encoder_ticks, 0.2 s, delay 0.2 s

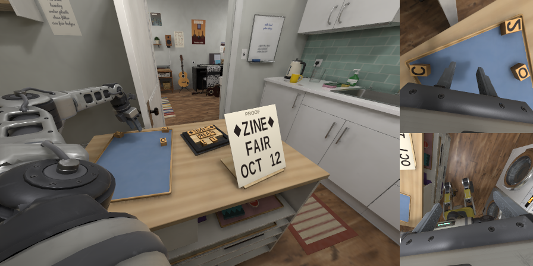R joints 164 32 -117 88 -30 111 -128, 300 -163 430, 0 0 -100, 0 -100 0, 110. L joints 58 99 -66 60 -77 71 -19, 298 731 71, 25 9 -96, 34 -94 0, 45. Torso joints 337. Base. Head 45 32. Camera 103 63 413, 60 60 -52, 71 -71 0
3916,2411,714,3052,1701,3306,592,110,2705,3172,1296,2730,1174,2852,1827,45,337,0,0,2048,2560,2408

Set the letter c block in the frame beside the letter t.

3916,2411,714,3053,1701,3306,592,110,2697,3146,1243,2482,1282,2818,1687,45,337,0,0,2048,2559,2408
